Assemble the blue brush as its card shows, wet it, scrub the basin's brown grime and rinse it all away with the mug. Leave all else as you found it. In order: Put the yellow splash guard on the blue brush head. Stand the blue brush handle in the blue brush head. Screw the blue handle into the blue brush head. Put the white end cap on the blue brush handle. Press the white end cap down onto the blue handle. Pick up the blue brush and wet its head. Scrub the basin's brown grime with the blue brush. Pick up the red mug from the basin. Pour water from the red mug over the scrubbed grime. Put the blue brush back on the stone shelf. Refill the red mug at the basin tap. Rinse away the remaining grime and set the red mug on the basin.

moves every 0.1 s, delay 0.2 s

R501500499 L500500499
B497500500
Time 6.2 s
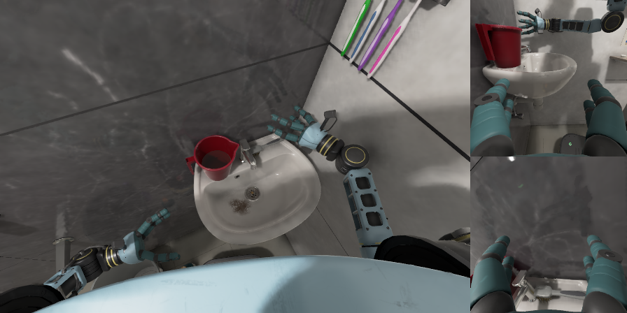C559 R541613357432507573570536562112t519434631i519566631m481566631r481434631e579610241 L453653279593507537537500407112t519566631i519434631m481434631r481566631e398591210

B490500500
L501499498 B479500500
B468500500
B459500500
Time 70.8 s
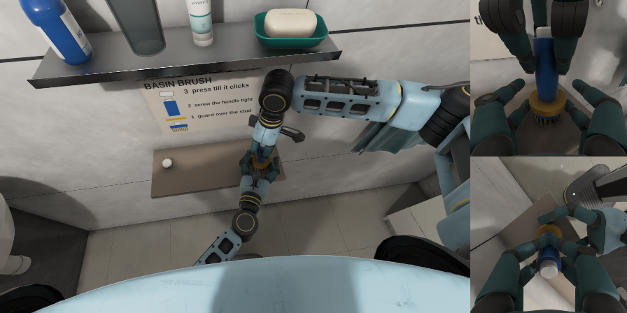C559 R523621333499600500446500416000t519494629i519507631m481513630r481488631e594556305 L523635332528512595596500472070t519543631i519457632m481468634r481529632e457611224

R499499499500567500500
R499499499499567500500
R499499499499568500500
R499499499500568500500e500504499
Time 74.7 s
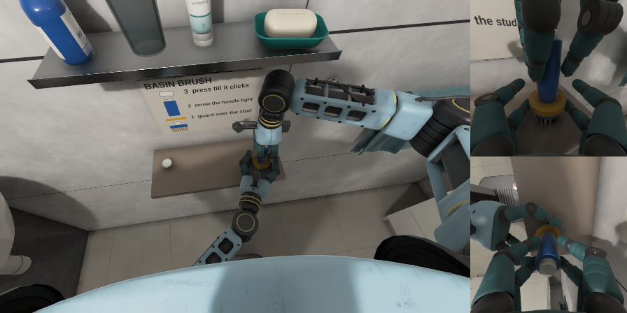C559 R523621333499600500484499599021t518481631i519519631m481519631r481481631e594561304 L523635332528512595596500472070t519543631i519457632m481468634r481529632e457611224

R499500499501433500500
R499499499501433500500
R500499499501432500500
R500499499500432499500
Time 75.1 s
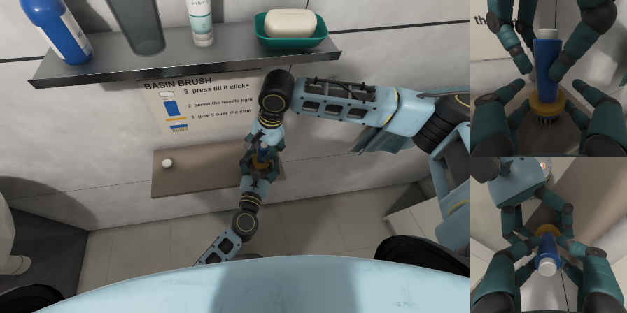C559 R523622333499600500417499556021t518481631i519519631m481519631r481481631e594559304 L523635332528512595596500472070t519543631i519457632m481468634r481529632e457611224

R499500499500432499500e500493502
R499499499501433499500
R499499499501433500500
R499499498500433500500
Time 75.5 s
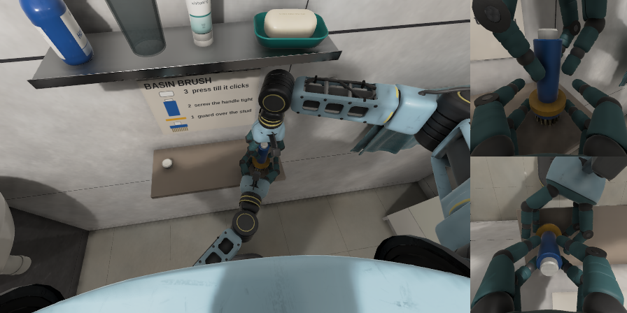C559 R523622333499600500402499478021t518481631i519519631m481519631r481481631e594558305 L523635332528512595596500472070t519543631i519457632m481468634r481529632e457611224

R499499498500433500500e499493502
R499499499501433500500
R499500499501432500500
R499499499501432500500
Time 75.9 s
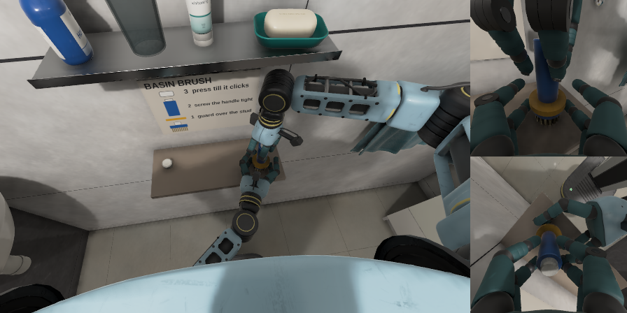C559 R523621333499600500449499414021t518481631i519519631m481519631r481481631e594556305 L523635332528512595596500472070t519543631i519457632m481468634r481529632e457611224

R499500499501433499500
R499499499501433499500
R499499499501435500500e500494501
R499499499500441500500
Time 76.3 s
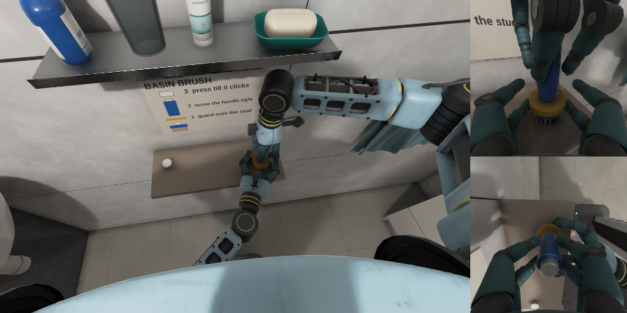C559 R523621333499600500528500404021t518481631i519519631m481519631r481481631e594554305 L523635332528512595596500472070t519543631i519457632m481468634r481529632e457611224

R499499499500453500500
R500500499500472500500
hold
hold
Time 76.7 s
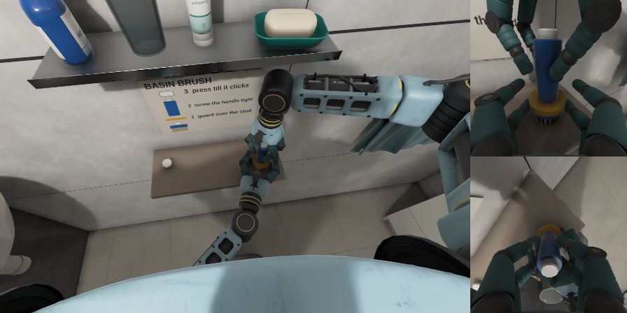C559 R523621333499600500581501441021t518481631i519519631m481519631r481481631e593553306 L523635332528512595596500472070t519543631i519457632m481468634r481529632e457611224

R499499498
hold
Rt500506500i500495500m500496500r500505500
hold
Rt500506500i500495500m500496500r500505500
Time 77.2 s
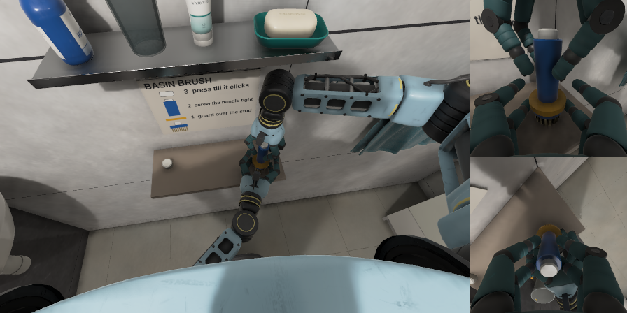C559 R523621333499600500584501446021t518482631i519519631m481519631r481482631e593553306 L523635332528512595596500472070t519543631i519457632m481468634r481529632e457611224

Rt500506500i500495500m500496500r500505500
R499500499t500501500i500495500m500498500r500505500
R499502499t500503498i500496498m500496498r500505498
R499504499t500512494i500483492m500483492r500517491
R499506499t500520490i500472484m500472485r500528483
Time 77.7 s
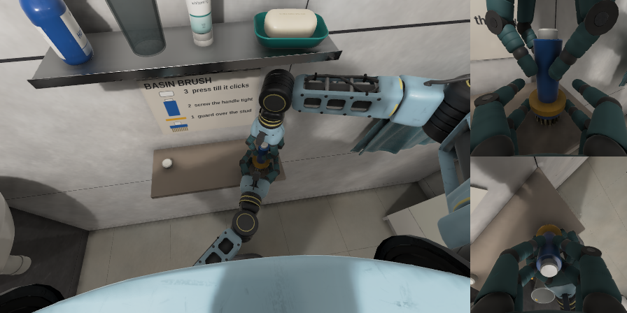C559 R523621333499600500584501446009t518488632i519513631m481515631r481487632e593553306 L523635331528512595596500472070t519543631i519457632m481468634r481529632e457611224

R499506499t500521488i500469480m500468481r500532479
Ri500471481r500530481
hold
Rt499515492i500472483m500472483
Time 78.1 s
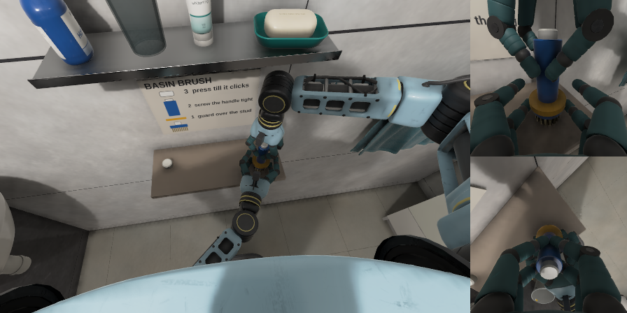C559 R523622333499600500584501446000t519494629i519509629m481511629r481491629e593553306 L523635332528512595596500472070t519543631i519457632m481468634r481529632e457611224

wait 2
R499504499501505499500
R499504499500520499500
R499504499500537500500
R499504500500552500500
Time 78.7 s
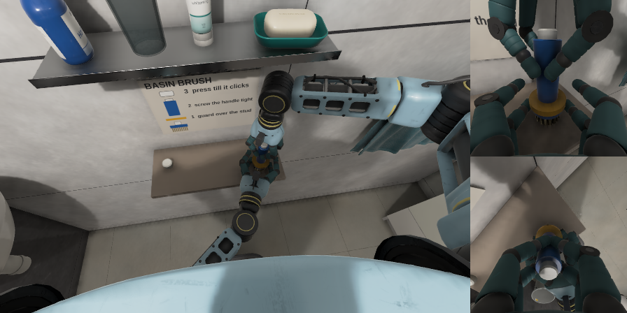C559 R523622333499600500583501445000t520496628i519508629m481510629r481491629e593553306 L523635332528512595596500472070t519543631i519457632m481468634r481529632e457611224

R500504499500561500500
R499504499500565500500
R499504499500566500500
R499504499499567499500
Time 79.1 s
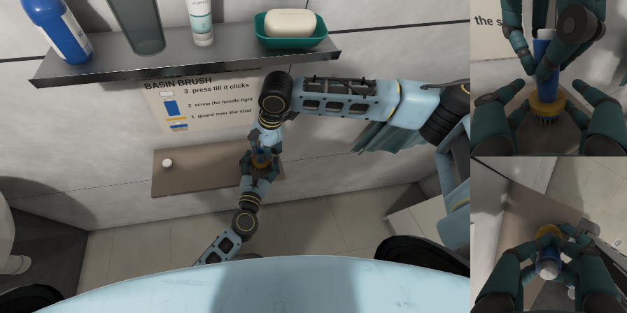C559 R523622333499600500544501410000t520496628i519508629m481510629r481491629e593555306 L523635332528512595596500472070t519543631i519457632m481467634r481529632e457611224

R499505499499567500500
R499504499499567500500
R500504499499567500500
R500504500499567500500
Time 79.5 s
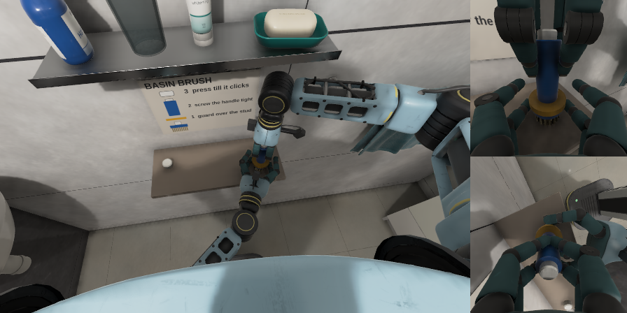C559 R523623333499600500466500406000t520496628i519508629m481510629r481491629e594558305 L523635332528512595596500472070t519543631i519457632m481467634r481529632e457611224

R500504500499567499500
R499504499499567499500
R500504499499567500500
R500504499500567500500
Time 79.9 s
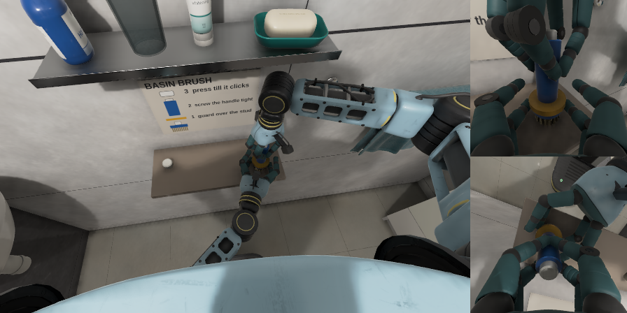C559 R523623334499600500409499459000t520496628i519508629m481510629r481491629e594560304 L523635332528512595596500472070t519543631i519457632m481467634r481529632e457611225

R500504499500565500500
R500504499499559500500
R499504499499549500500
R500503499499538500500
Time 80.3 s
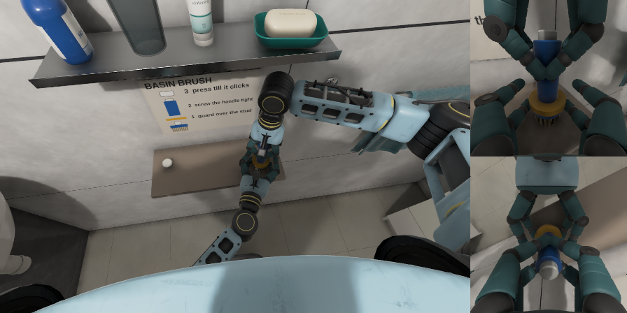C559 R523623333499600501407499536000t520496628i519508629m481510629r481491629e593564304 L523635332528512595596500472070t519543631i519457632m481467634r481529632e457611224

R500503499500530500500
R500503499500528500500
R499503499500528500500
R499503499500529500500
